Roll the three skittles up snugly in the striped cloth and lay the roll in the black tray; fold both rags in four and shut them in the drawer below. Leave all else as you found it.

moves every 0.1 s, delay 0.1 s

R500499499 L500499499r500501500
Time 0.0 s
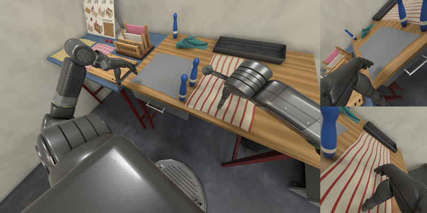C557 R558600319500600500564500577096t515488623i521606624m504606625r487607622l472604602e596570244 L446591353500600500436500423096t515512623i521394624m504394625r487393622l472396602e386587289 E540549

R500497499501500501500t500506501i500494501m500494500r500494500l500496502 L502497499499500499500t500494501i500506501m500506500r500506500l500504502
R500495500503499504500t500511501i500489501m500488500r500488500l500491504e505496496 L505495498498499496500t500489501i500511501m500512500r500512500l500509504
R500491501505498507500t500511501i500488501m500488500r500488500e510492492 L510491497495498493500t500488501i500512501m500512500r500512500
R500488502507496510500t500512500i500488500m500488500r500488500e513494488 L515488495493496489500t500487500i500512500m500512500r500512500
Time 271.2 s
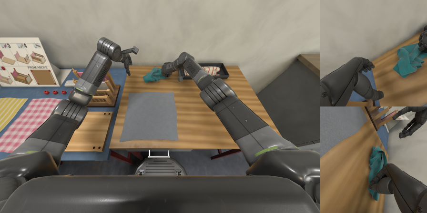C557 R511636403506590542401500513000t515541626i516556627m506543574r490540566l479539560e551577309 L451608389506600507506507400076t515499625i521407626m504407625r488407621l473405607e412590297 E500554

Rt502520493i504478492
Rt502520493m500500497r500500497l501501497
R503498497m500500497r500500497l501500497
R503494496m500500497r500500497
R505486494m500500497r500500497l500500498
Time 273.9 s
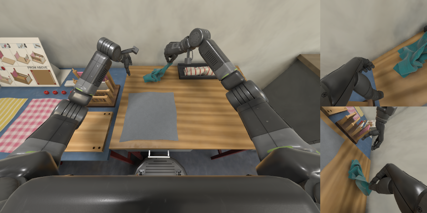C557 R513597394495592539405484525000t515540626i516553626m506545565r490541558l478541553e575576307 L451608389506600507506507400076t515499625i521407626m504407625r488407621l473405607e412590297 E500554

R501453492500506510500
R502454492501506510500
R502454493501505510500e510488500
R502453493501505510500
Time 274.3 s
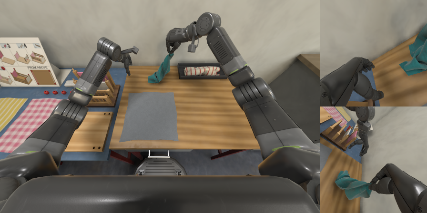C557 R512579391487591539410472533000t515540626i516553626m506545565r490541558l478541553e579572306 L451608389506600507506507400076t515499625i521407626m504407625r488407621l473405607e412590297 E500554

R502454492501505510500
R502455491500505510500
R503453492500505510500
R504454492501505510500
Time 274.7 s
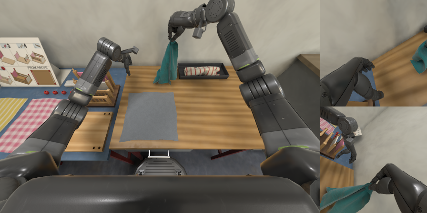C557 R513562389477588542417460539000t515539626i516553626m506545565r490541558l478541553e582568307 L451608389506600507506507400076t515499625i521407626m504407625r488407621l473405607e412590297 E500554

R505453492501505510500
R505455492501505510500
R505458492501505509500
R504465493501504508500
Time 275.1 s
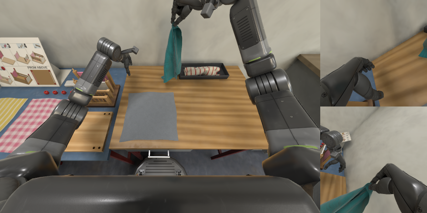C557 R514544386469584544425450544000t515539626i516553626m506545565r490541558l478541553e584563307 L451608389506600507506507400076t515499625i521407626m504407625r488407621l473405607e412590297 E500554

R503473495501503506500
R502481497500502504500
R501490498500501502500
hold
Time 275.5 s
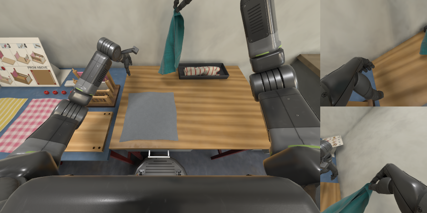C557 R515533385464581546432443546000t515539626i516553626m506545565r490541558l478541553e584560307 L451608389506600507506507400076t515499625i521407626m504407625r488407621l473405607e412590297 E500554

R500499498
hold
hold
hold
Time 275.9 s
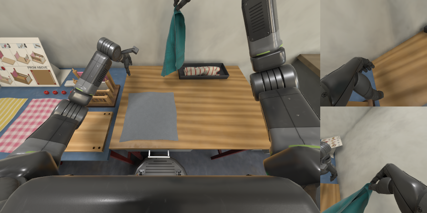C557 R515533384463581546433443547000t515539626i516553626m506545565r490541558l478541553e584560307 L451608389506600507506507400076t515499625i521407626m504407625r488407621l473405607e412590297 E500554

hold
hold
hold
hold
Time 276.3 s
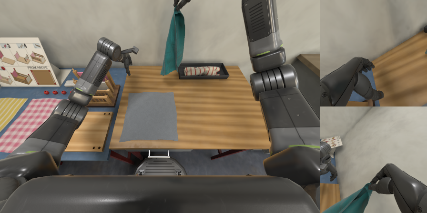C557 R515533384463581546433443547000t515539626i516553626m506545565r490541558l478541553e585560307 L451608389506600507506507400076t515499625i521407626m504407625r488407621l473405607e412590297 E500554

hold
hold
hold
hold
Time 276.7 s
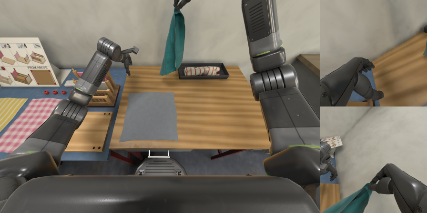C557 R515533384463581546433443547000t515539626i516553626m506545565r490541558l478541553e585560307 L451608389506600507506507400076t515499625i521407626m504407625r488407621l473405607e412590297 E500554

hold
hold
hold
hold
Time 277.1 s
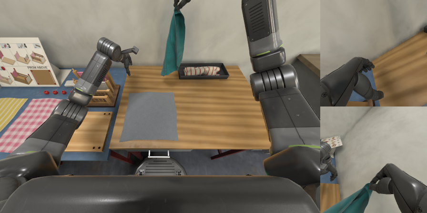C557 R515533384463581546433443547000t515539626i516553626m506545565r490541558l478541553e585560307 L451608389506600507506507400076t515499625i521407626m504407625r488407621l473405607e412590297 E500554

hold
hold
hold
hold
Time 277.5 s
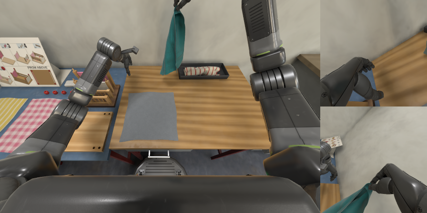C557 R515533384463581546433443547000t515539626i516553626m506545565r490541558l478541553e585560307 L451608389506600507506507400076t515499625i521407626m504407625r488407621l473405607e412590297 E500554

hold
hold
hold
hold
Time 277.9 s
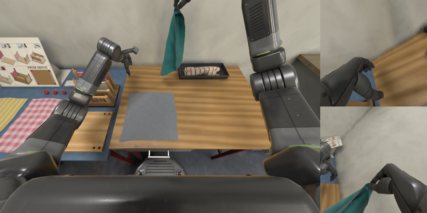C557 R515533384463581546433443547000t515539626i516553626m506545565r490541558l478541553e585560307 L451608389506600507506507400076t515499625i521407626m504407625r488407621l473405607e412590297 E500554

hold
hold
hold
hold
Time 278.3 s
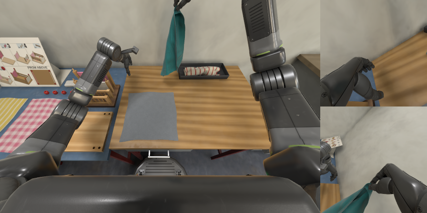C557 R515533384463581546433443547000t515539626i516553626m506545565r490541558l478541553e585560307 L451608389506600507506507400076t515499625i521407626m504407625r488407621l473405607e412590297 E500554

hold
hold
hold
hold
